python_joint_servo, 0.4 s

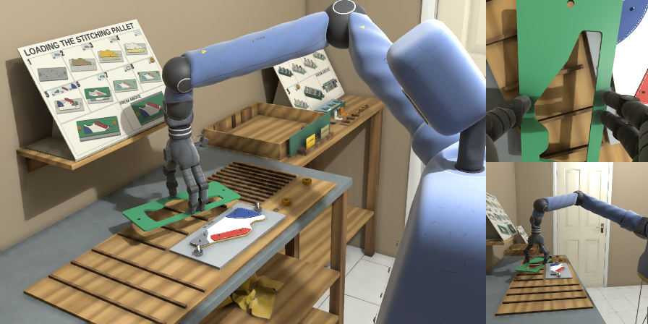R joints 121 34 -123 94 -73 24 -14, 832 -256 89, 0 1 -100, -94 35 0, 97, tips 0 -62 177, 15 58 178, -15 58 178. Torso joints 476. Base. Camera -132 906 826, 51 -77 -39, -84 -54 -3
arm.servo_j([2.118, 0.591, -2.155, 1.633, -1.278, 0.425, -0.242])
arm.gripper.move(0.097)
arm.move_thumb(0.000, -0.062, 0.177)
arm.move_index(0.015, 0.058, 0.178)
arm.move_middle(-0.015, 0.058, 0.178)
torso.move(0.476)
base.move(0.000, 0.000, 0.000)

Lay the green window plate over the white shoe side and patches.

arm.servo_j([2.140, 0.628, -2.146, 1.723, -1.286, 0.410, 0.364])
arm.gripper.move(0.082)
arm.move_thumb(0.000, -0.041, 0.176)
arm.move_index(0.015, 0.042, 0.177)
arm.move_middle(-0.015, 0.042, 0.178)
